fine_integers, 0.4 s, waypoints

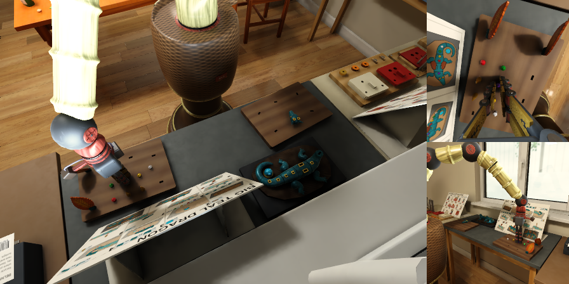R 429 -539 40, 0 0 -100, -100 -10 0, 10. Camera 806 -441 694, -43 27 -86, 56 83 -2
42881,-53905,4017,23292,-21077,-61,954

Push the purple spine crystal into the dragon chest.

42869,-53838,5502,23298,-21082,-66,35
